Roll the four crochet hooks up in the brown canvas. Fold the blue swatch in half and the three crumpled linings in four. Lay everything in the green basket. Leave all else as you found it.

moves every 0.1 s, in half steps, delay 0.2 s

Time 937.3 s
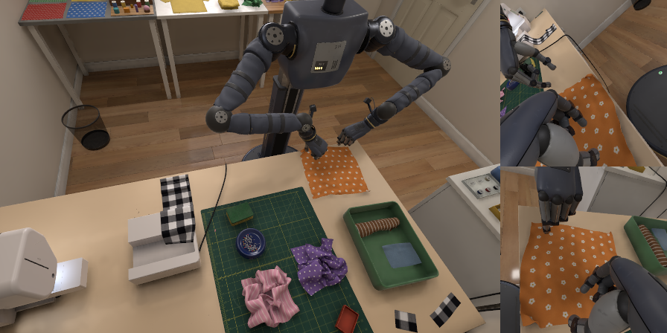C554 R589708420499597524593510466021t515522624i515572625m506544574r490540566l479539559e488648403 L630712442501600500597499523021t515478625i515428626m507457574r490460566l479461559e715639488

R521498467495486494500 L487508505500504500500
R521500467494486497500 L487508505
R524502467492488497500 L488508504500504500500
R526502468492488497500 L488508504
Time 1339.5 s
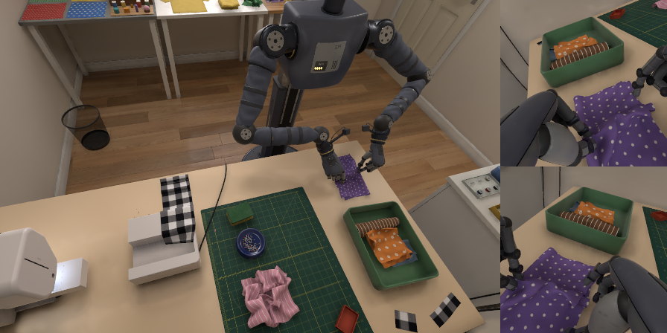C554 R618722402543589512525500403044t515506624i515587625m506544574r490540566l479539559e510675414 L646721409466593490474501597000t517465625i517451625m506455562r490457556l478458551e708654495

R502502499501500497500 L500500500498500505500
R506506499 L499498498
R508510498500500496500 L501498497499500503500
R511510499502500495500
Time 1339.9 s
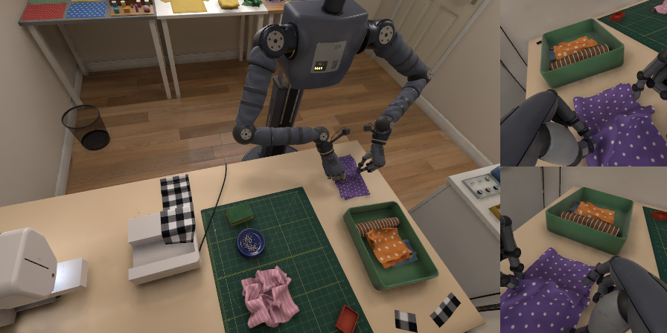C554 R619722402544589512525500403044t515506624i515587625m506544574r490540566l479539559e510675415 L646721408462592489474501597000t517465625i517451625m506455562r490457556l478458551e709654496

R513512500502500495500e507502501 L500500500
R519510501502500495500
R519508501
R517508502501500497500
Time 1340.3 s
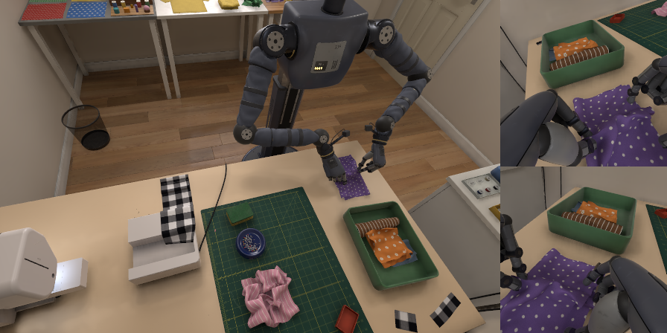C554 R622724401547587513526500403044t515506624i515587625m506544574r490540566l479539559e512676415 L646720408461592489474501597000t517465625i517451625m506455562r490457556l478458551e709653496

R517506502
R513504502
R510502502499500498500
hold
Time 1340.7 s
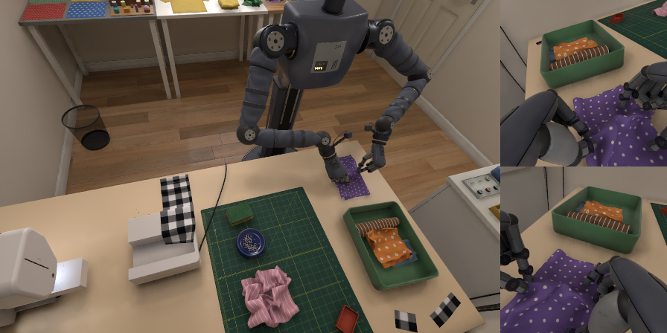C554 R626726402549586513526500403044t515506624i515587625m506544574r490540566l479539559e515677416 L646720408461592489474501597000t517465625i517451625m506455562r490457556l478458551e709653496

hold
hold
R500498500t500505500i500495500
hold
R501496497i500495500
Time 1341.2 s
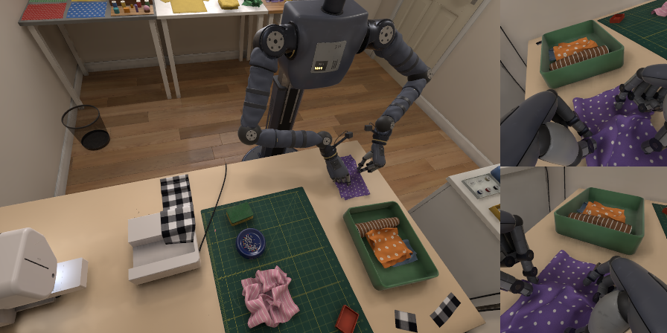C554 R626726402549586513526500403044t515506624i515587625m506544574r490540566l479539559e515678416 L646720408461592489475501597000t517465625i517451625m506455562r490457556l478458551e709653496

R502496495t500504500i500495500
R502496495t500504500i500495500
R502496495i500495500
Rt500503500i500495500
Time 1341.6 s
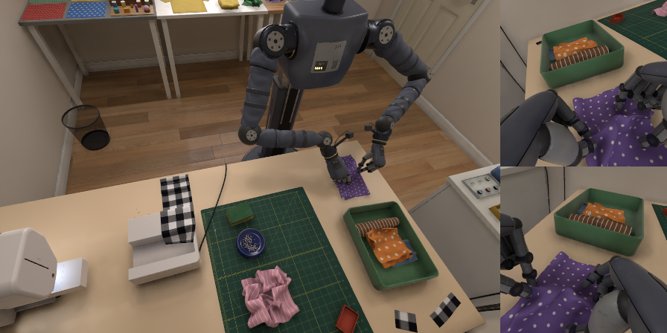C554 R627725401549586513526500403033t515513624i515579625m506544574r490540566l479539559e516677416 L646720408461592489475501597000t517465625i517451625m506455562r490457556l478458551e709653496

R499498498t500504500i500495500
Rt500504500i500495500
Rt500504500i500495500
R500500500t500504500i500495500
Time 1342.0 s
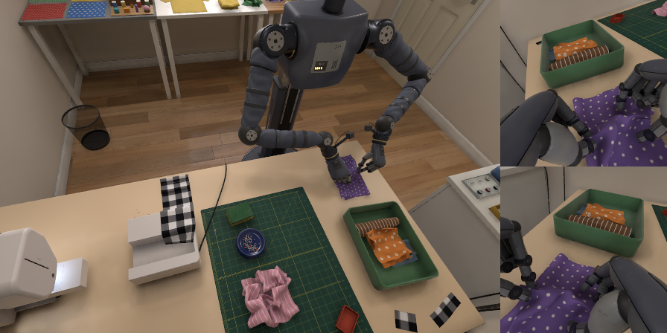C554 R627725401549586513526500403027t515517624i515573625m506544574r490540566l479539559e516677416 L646720408461592489475501597000t517465625i517451625m506455562r490457556l478458551e709653496

Rt500504500i500495500
Rt500504500i500495500
Rt500504500i500495500
Rt500504500i500495500
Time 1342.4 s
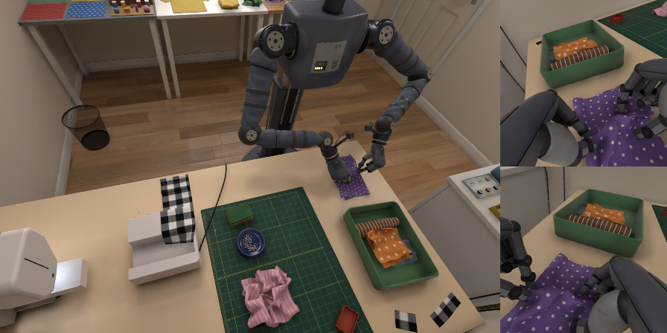C554 R627725401549586513526500403020t515521624i516569626m506544574r490540566l479539559e516677416 L646720408461592489475501597000t517465625i517451625m506455562r490457556l478458551e709653496

Rt500504500i500495500
Rt500505500i500495500
Rt500505500i500494500
Rt500505500i500494500
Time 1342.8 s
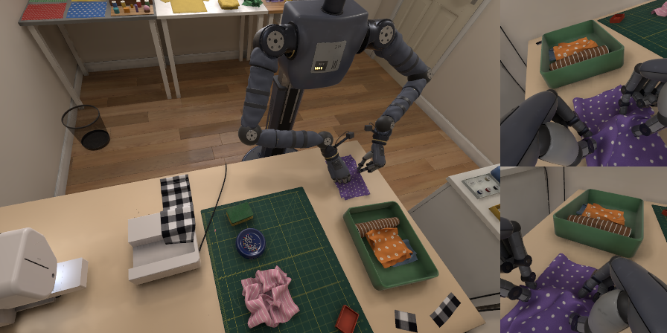C554 R627725401549586513526500403012t515526624i516562626m506544574r490540566l479539559e516677416 L646720408461592489475501597000t517465625i517451625m506455562r490457556l478458551e709653496

Rt500505500i501494500
Rt500505500i501494500
Rt500505500i501494500
Rt500505500i501494499
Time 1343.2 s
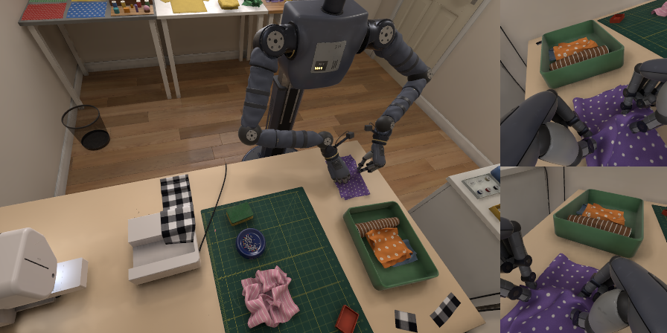C554 R627725401549586513526500403002t515532624i516555626m506544574r490540566l479539559e516677416 L646720408461592489474501597000t517465625i517451625m506455562r490457556l478458551e709653496

Rt500505500i501493498
Rt499505500
Rt499507500
Rt500508498i501494498
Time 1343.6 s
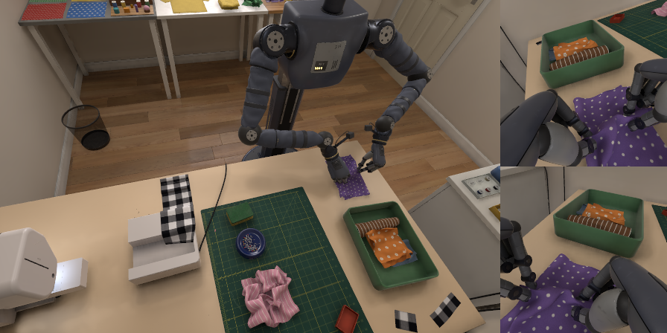C554 R627725401549586513526500403000t515534625i517550625m506544574r490540566l479539559e516677416 L646720408461592489475501597000t517465625i517451625m506455562r490457556l478458551e709653496

Rt501517494i502485494m500500498r500500498l500500498
Rt503525490i504477489m501500497r500500497
Rt502526490i503476488l501500497
Rt502526490m500500497r500500497
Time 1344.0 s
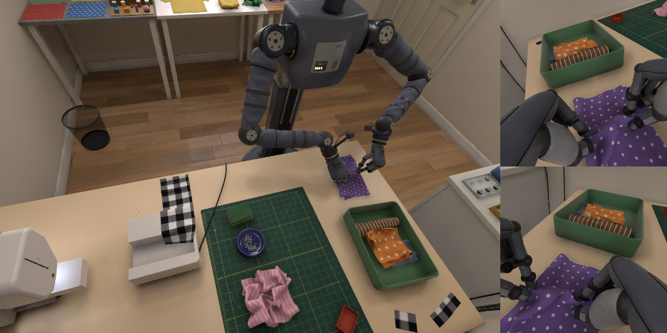C554 R627725401549586513526500403000t516536625i520549625m506544572r490540564l479539558e516677416 L646720408461592489474501597000t517465625i517451625m506455562r490457556l478458551e709653496

Rm500500497r500500497l501501498
Rm500500497l500500498
Rm500500497r500500497l500500498
R500498500m500500497l500500498 L500498500
R498492501m500500497r500501497l500501498 L500492500
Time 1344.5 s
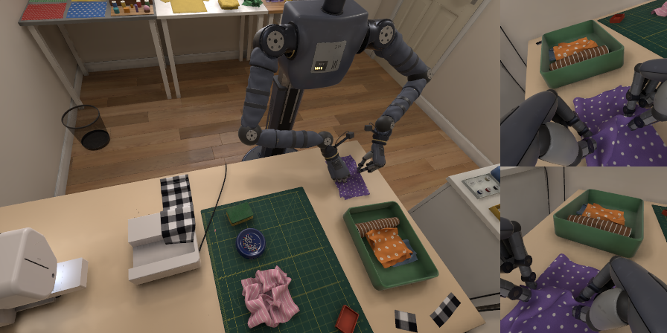C554 R627725401549586513526500403000t514536625i517549625m506544568r490540560l479540555e516677416 L646720408461592489474501597000t517465625i517451625m506455562r490457556l478458551e709653496

R499486503m500500497l500501498 L502488499500502500500
R499484503r500501498l500501498 L502484499
R499482503501498502500m500501498r500501498 L500484500
R498480501l500501499e500490487 L499482498500502500500
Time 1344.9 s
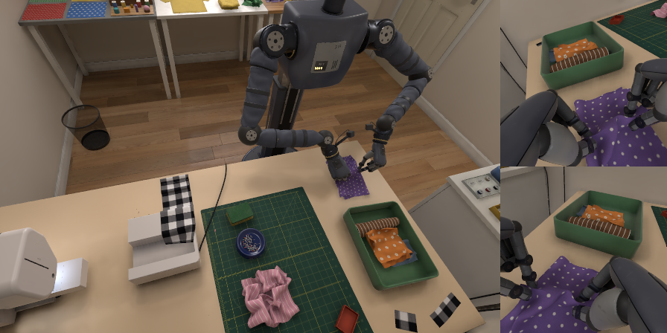C554 R627722401550586513526500403000t514536625i517549625m506544564r490541558l478541552e516677415 L646718408461592489475501597000t517465625i517451625m506455562r490457556l478458551e709652496

R498480501500498500500r500501499e500490487 L501480497
R501478502r500502499e499490489 L501478497500502500500
R501476502500498500500 L501476497
R501472502499498503500 L501474497500502500500
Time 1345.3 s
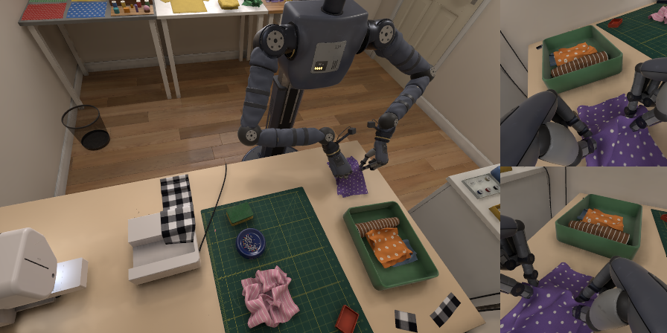C554 R627718401549586514527500404000t514536625i517549625m506545563r490542556l478542551e515675413 L646714407461592490476501597000t517465625i517451625m506455562r490457556l478458551e711650495

R500470500499498503500 L500472496
R500470500 L500470496500502500500
R500468500498496501500 L500470496497504499500
R499466498496496500500 L498466496497504499500
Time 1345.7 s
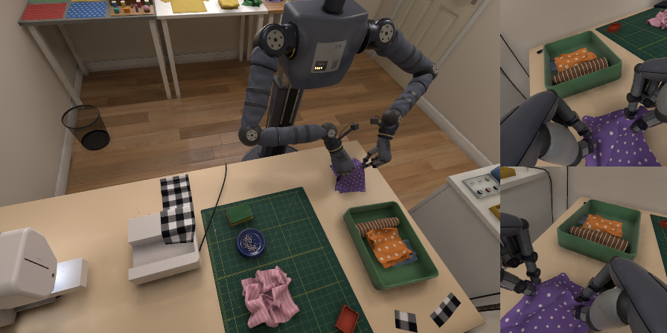C554 R627712402548587514528500404000t514536625i517549625m506545563r490543556l478542551e516673411 L646708407461592490478501597000t517465625i517451625m506455562r490457556l478458551e712647495

R500462496496496500500 L498462496497504499500
R502462495496496502500e503482480 L500462496496504497500
R502460495496496502500e504478478 L501462493496504497500
R503460492496496500500 L501460493496504497500
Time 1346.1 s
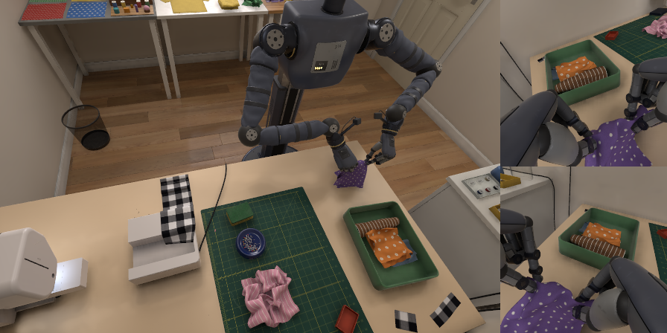C554 R627704401547587513531497405000t514536625i517549625m506545563r490543556l478542551e516670408 L646701406462592489481504598000t517465625i517451625m506455562r490457556l478458551e713644495

R502460490494496501500 L499460494496506497500
R502464490495496503500 L500462491496506497500
R503466489496496500500 L501466488495504498500
R504470487495496498500 L502470487495502498500e505486493
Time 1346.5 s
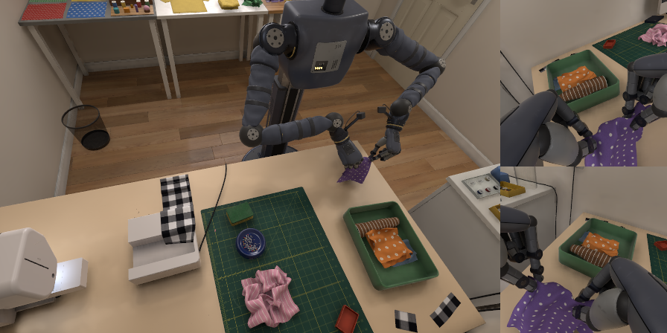C554 R627696399545589511534494406000t514536625i517549625m506545563r490543556l478542551e517666404 L646692404463592488484507599000t517465625i517451625m506455562r490457556l478458551e714641494

R502472483493498499500 L503472485495502498500
R503472480493498499500 L503472480492502497500
R506474477493498499500 L504474478492502497500
R506476472491498500500e503480485 L507476474492502497500
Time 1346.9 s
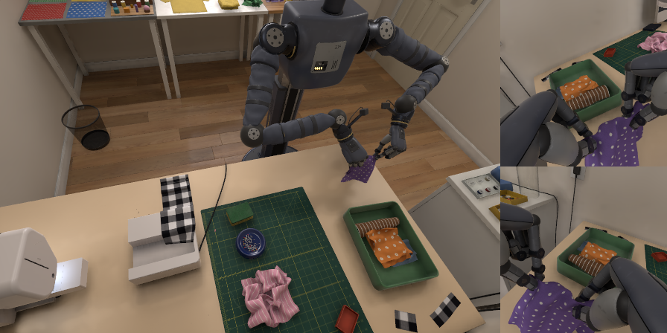C554 R628689395546589508536490407000t514536625i517549625m506545563r490543556l478542551e518664401 L647686400464592484486512598000t517465625i517451625m506455562r490457556l478458551e715639492

R508478471493498499500e503480485 L508478471495502498500
R507480469493500499500e502482487 L507480469495504498500
R508482471495500498500 L507482469495502498500
R508482471495498498500 L508482471495502498500
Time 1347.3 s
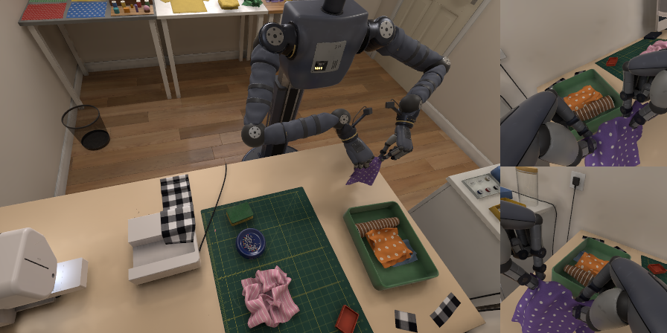C554 R629685389546589503537484408000t514536625i517549625m506545563r490543556l478542551e518660398 L648681394466592480488517598000t517465625i517451625m506455562r490457556l478458551e715638489

R508484471495498498500 L508484471495502498500
R508486471493500499500 L506486472495502498500
R507488474 L507488474495500498500
R506490477496498500500 L506488477495500498500
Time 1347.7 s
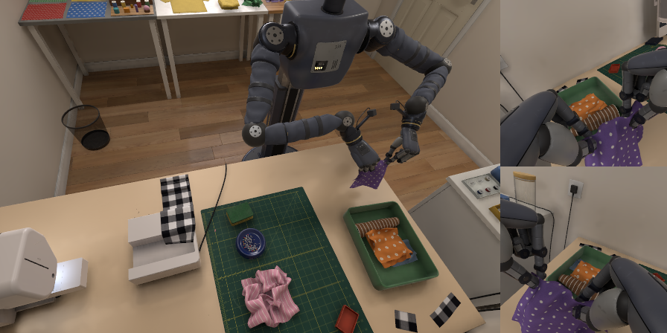C554 R631681382547589500537480409000t514536625i517549625m506545563r490543556l478542551e519657397 L650678388466591477490520597000t517465625i517451625m506455562r490457556l478458551e715638486

R504492482 L504492482
hold
hold
hold
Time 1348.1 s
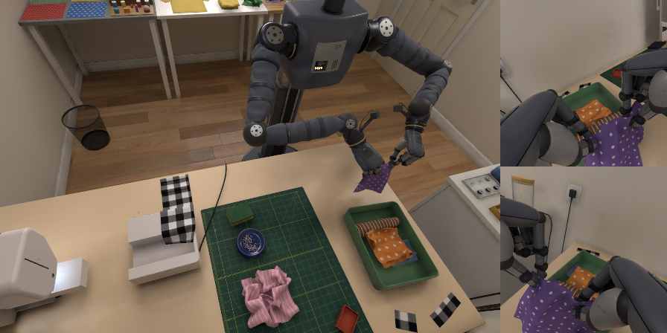C554 R632680379546589499538478410000t514536625i517549625m506545563r490543556l478542551e520656396 L651676384467591475490523597000t517465625i517451625m506455562r490457556l478458551e714639484

hold
hold
hold
hold
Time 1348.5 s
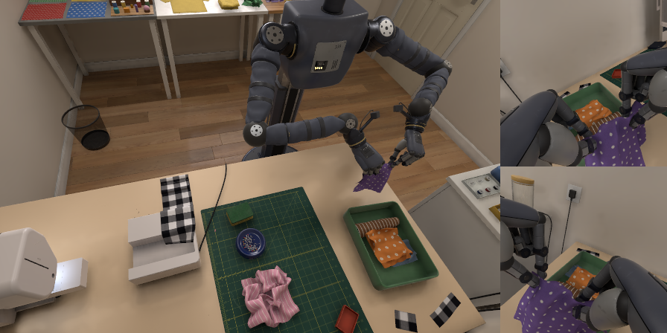C554 R632680379546589498538478410000t514536625i517549625m506545563r490543556l478542551e520656396 L651676384467591475490523597000t517465625i517451625m506455562r490457556l478458551e714639484

hold
hold
L500498500500502500500
hold
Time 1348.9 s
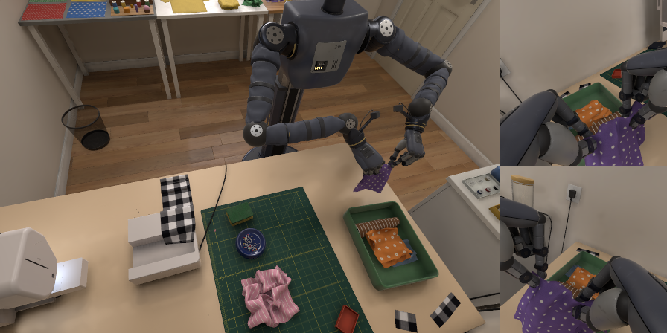C554 R632680379546589498538478410000t514536625i517549625m506545563r490543556l478542551e520656396 L651676384467591475490523597000t517465625i517451625m506455562r490457556l478458551e714639484

R502496495497500499500 L502496495497500499500
R502492487 L502492487
R504488482496500497500 L503488480497500499500
R506486477495500498500 L506486477496500500500
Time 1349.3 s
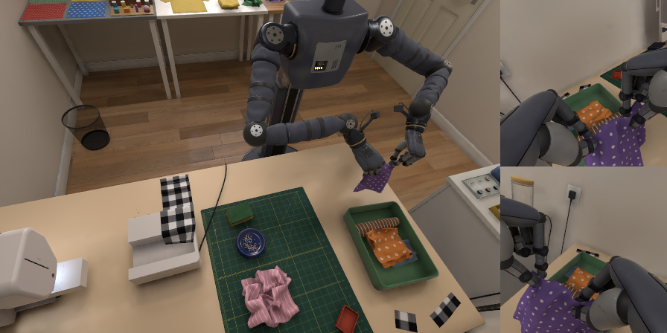C554 R632679377547588497538477410000t514536625i517549625m506545563r490543556l478542551e520655396 L651675383467591474491524597000t517465625i517451625m506455562r490457556l478458551e714639483

R507486474495500498500 L505486475495500498500
R507486474495500498500e506486490 L506486472495500498500
R508486471495500498500e506484490 L507484469495500498500
R508484469495500498500 L507484469493500499500
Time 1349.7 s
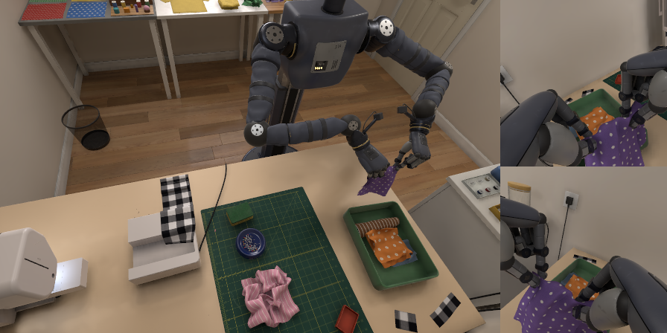C554 R633676372548588494538473411000t514536625i517549625m506545563r490543556l478542551e520653394 L652672377468590471491527596000t517465625i517451625m506455562r490457556l478458551e713639480

R508484467495500498500 L508484467492500497500
R507484465493500499500 L508484464492500497500
R507484462492500497500 L507484462492500497500
R509486461492500497500 L508486460493500499500
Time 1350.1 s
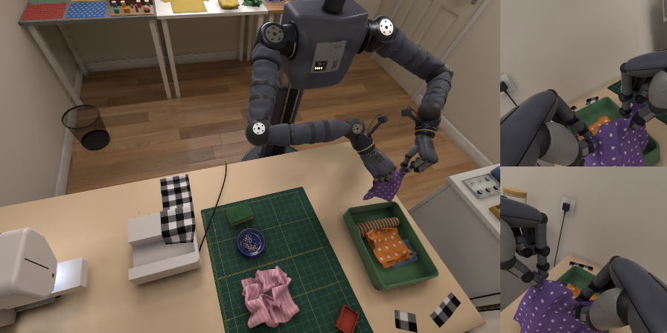C554 R635673365548587490538469413000t514536625i517549625m506545563r490543556l478542551e522651393 L654669370469589467492532594000t517465625i517451625m506455562r490457556l478458551e712639476

R510488459492502497500 L508486460493500499500e493496474
R511486456492502497500 L509488457492498497500
R510488454492500497500e510486493 L508490455492498497500
R510490454492500497500e510484493 L510488454492500497500
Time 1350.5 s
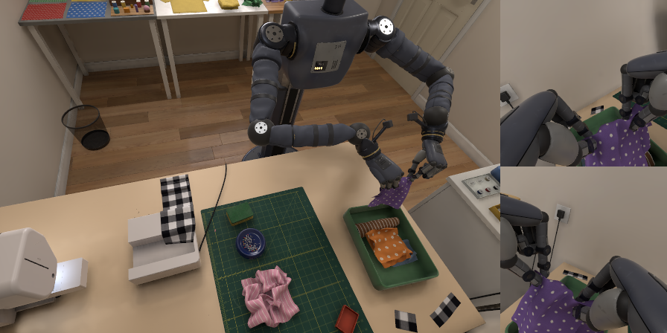C554 R637670355550585485537464414000t514536625i517549625m506545563r490543556l478542551e524649392 L655666360470588462492538592000t517465625i517451625m506455562r490457556l478458551e710639470

R509490452492500497500 L509490452492500497500
R510490450492500497500 L510490450490500498500
R511492447492500497500 L510490450490500498500
R511492447491500496500 L510492450492500497500
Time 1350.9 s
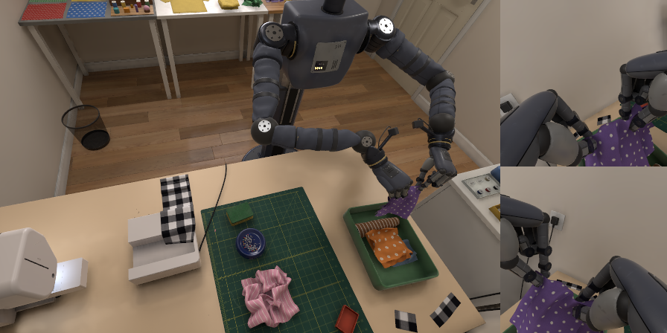C554 R639668345551584480536458417000t514536625i517549625m506545563r490543556l478542551e526646390 L657664350471585457493543590000t517465625i517451625m506455562r490457556l478458551e707640464

R509492448489500497500 L510492450491500496500
R507494449490500498500 L511494452491498496500
R509496452492500497500e520488494 L510496454492498497500
R510498454492500497500 L508496455490500498500
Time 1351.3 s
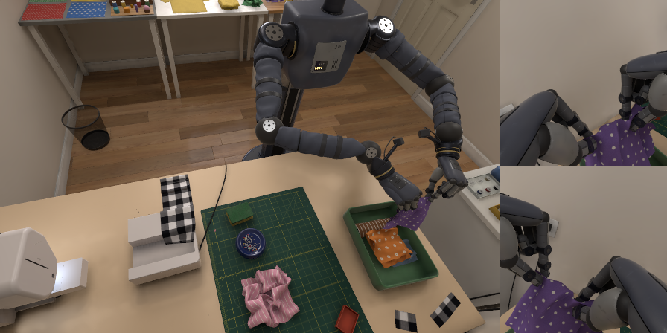C554 R642666333553581475536452420000t514536625i517549625m506545563r490543556l478542551e530645389 L660662339474583452494549587000t517465625i517451625m506455562r490457556l478458551e703640457

R509498457492502497500 L509496457492500497500
R510498459494502497500 L511498460493500499500
R508498460495500498500 L509498461493500499500
R507498462493500499500 L508498464493500499500
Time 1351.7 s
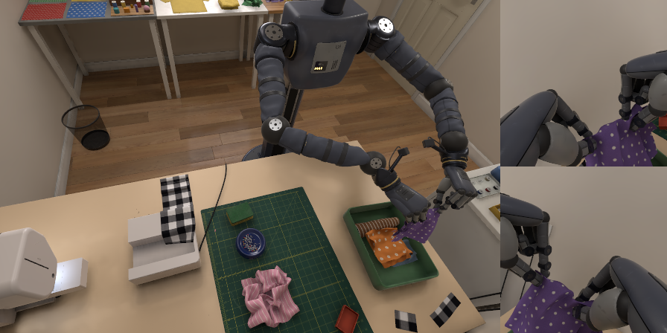C554 R644666323554579470535447422000t514536625i517549625m506545563r490543556l478542551e535643389 L662661329474581447494554584000t517465625i517451625m506455562r490457556l478458551e700640451

R507498465493500499500 L507500465495500498500
R508498467495500498500 L508498467495500498500e485486476
R508498467495500498500 L508498469495498498500e486486478
R508500471495500498500 L508498471495498498500
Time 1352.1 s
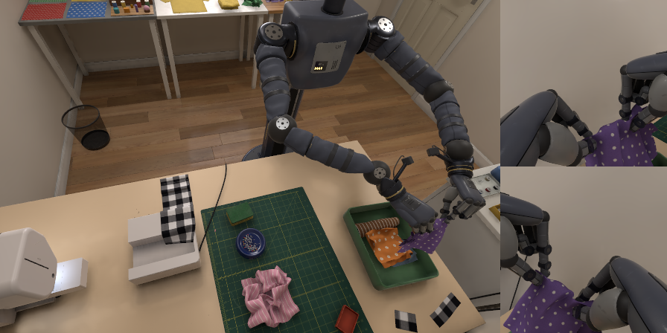C554 R645665315555577467535444425000t514536625i517549625m506545563r490543556l478542551e540641389 L663661321475579444495557582000t517465625i517451625m506455562r490457556l478458551e696638445

R507500474495500498500 L507500474495500498500
R506498477495502498500 L506500477495500498500
R504498478496502497500 L505500479
R504500482496500497500 L504500482497500499500
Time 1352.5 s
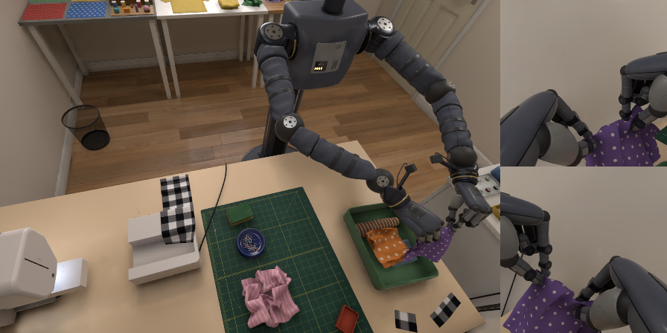C554 R647665309555575464534441427000t514536625i517549625m506545563r490543556l478542551e546640389 L665661315476577441495560580000t517465625i517451625m506455562r490457556l478458551e693635441

R502500487 L502498487497500499500
hold
hold
hold
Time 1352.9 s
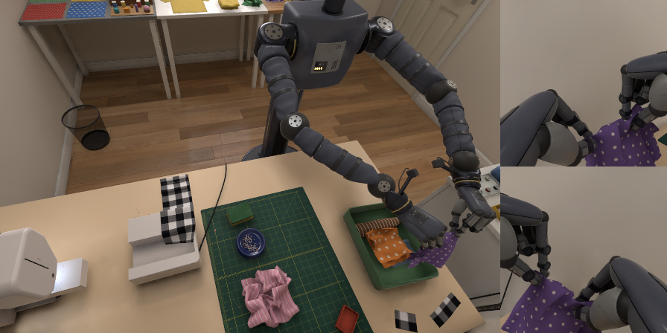C554 R648665306556574463533439428000t514536625i517549625m506545563r490543556l478542551e549639390 L665661312476576439496561579000t517465625i517451625m506455562r490457556l478458551e691633438

hold
hold
R500504500 L500504500
R500516500e499510498 L500516500e500514500
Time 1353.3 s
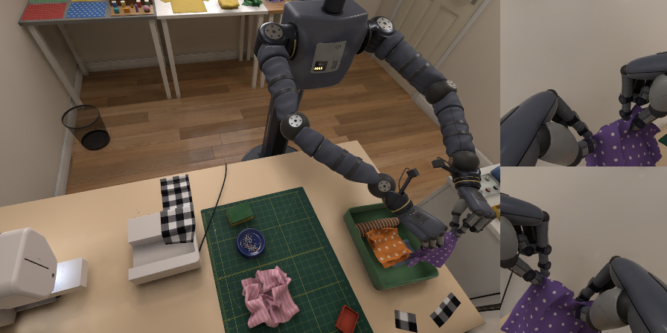C554 R648665306556574463533439428000t514536625i517549625m506545563r490543556l478542551e549640390 L665661312476576439495561579000t517465625i517451625m506455562r490457556l478458551e691633438

R500532500e499528498 L500532500e500532500
R497546499e500544500 L500546500e500544500
R499552498e502548504 L500552500e498546501
R500546500e503544501 L500546500e500544500
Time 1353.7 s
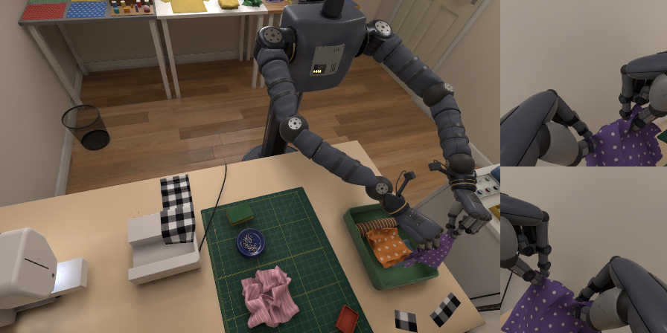C554 R648670306556574463533439428000t514536625i517549625m506545563r490543556l478542551e549642390 L665666313476576439495561579000t517465625i517451625m506455562r490457556l478458551e691637438

R501540502e500542500 L500542500e500542500
R501538502e500542500 L500540500e500542500
R500542500e500544500 L498542501e500544500
R500544500e500544500 L498544501e500544500
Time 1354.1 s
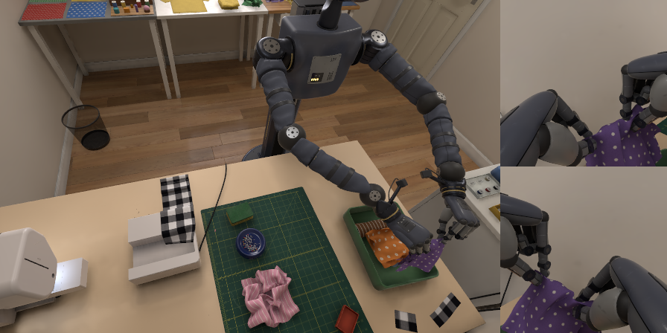C554 R648682306556574463533439428000t514536625i517549625m506545563r490543556l478542551e549655390 L666678312476576439495562579000t517465625i517451625m506455562r490457556l478458551e691649438

R500540500e499542498 L500540500e500542500
R498528501e495534496 L500528500e503536501
R498512501e496518497 L501512502e503520501
Le502504499
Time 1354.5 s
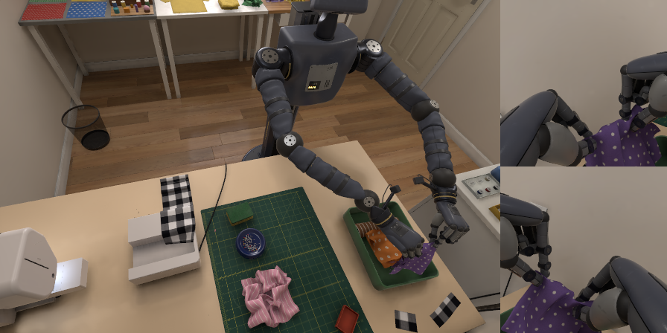C554 R648690306556574463533439428000t514536625i517549625m506545563r490543556l478542551e549663390 L665686312476576440495561579000t517465625i517451625m506455562r490457556l478458551e691658438

hold
L500500500
hold
hold
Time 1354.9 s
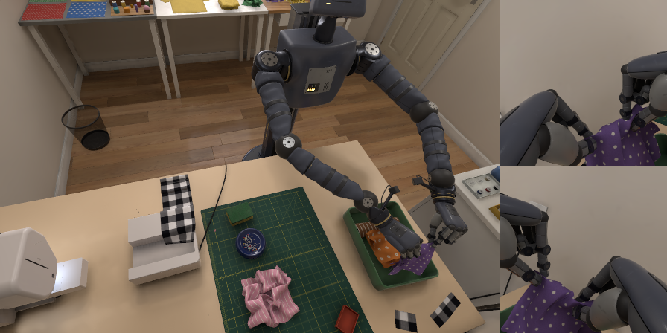C554 R647690306556574463533439428000t514536625i517549625m506545563r490543556l478542551e549664390 L666686313476576439495561579000t517465625i517451625m506455562r490457556l478458551e691658438

R500500500
hold
hold
hold
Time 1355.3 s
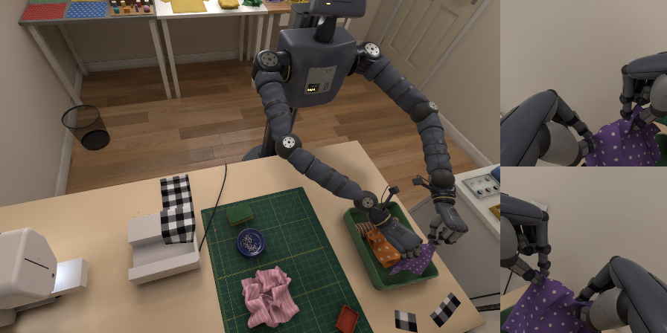C554 R648690306556574463533439428000t514536625i517549625m506545563r490543556l478542551e549664390 L665686312476576439495561579000t517465625i517451625m506455562r490457556l478458551e691658438

hold
hold
hold
R500498500
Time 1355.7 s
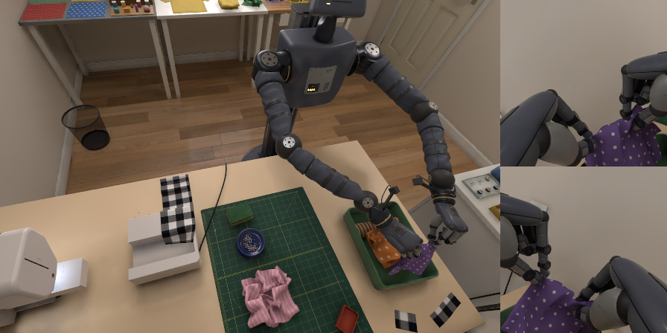C554 R648690306556574463533439428000t514536625i517549625m506545563r490543556l478542551e549664390 L665686312476576439495561579000t517465625i517451625m506455562r490457556l478458551e691658438

R500490500e500490500 L500490500e500492500
R500476500e500476500 L500474500e500476500
R498460501e499462498 L499458503e501464502
R498448501e496454497 L499448503e503456501
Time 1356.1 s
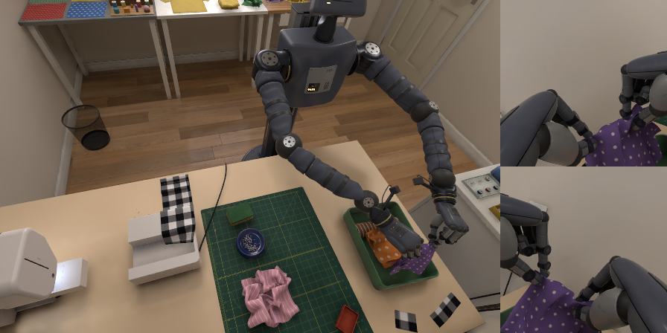C554 R648688306556574463533439428000t514536625i517549625m506545563r490543556l478542551e549661390 L665684312476576439495561579000t517465625i517451625m506455562r490457556l478458551e691656438

R499452503e499456498 L501454502e500458500
R501456502e500458500 L500456500e500458500
R500458500e500458500 L500460500e500458500
R500458500e500456500 L500456500e500456500
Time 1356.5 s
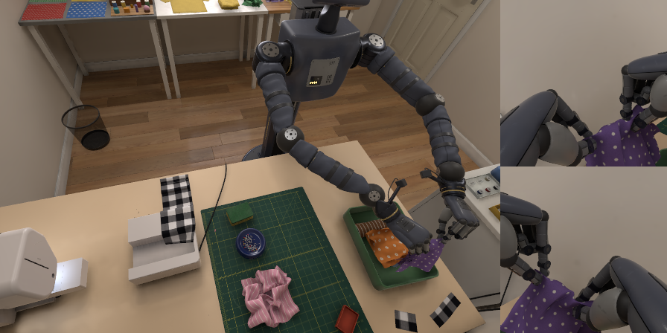C554 R647678306556574463533439428000t514536625i517549625m506545563r490543556l478542551e548652389 L666673313476576439495561579000t517465625i517451625m506455562r490457556l478458551e692647439

R500458500e500456500 L500458500e500456500
R500458500e503460501 L500460500e500460500
R501464502e501464502 L498466501e498462501
R500476500e504470503 L498476501e498468501
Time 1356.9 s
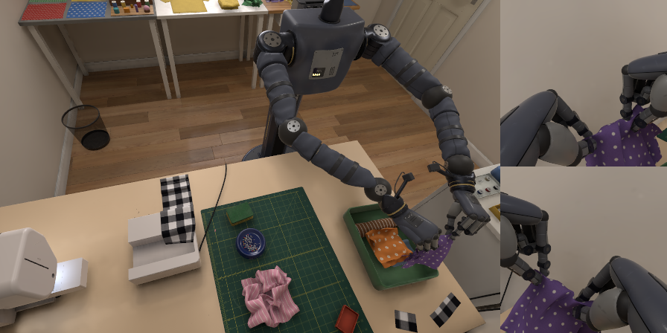C554 R647670306556574463533439428000t514536625i517549625m506545563r490543556l478542551e548645389 L665665312476576439495561579000t517465625i517451625m506455562r490457556l478458551e692639438

R500490500 L500488500e497484499
hold
hold
hold
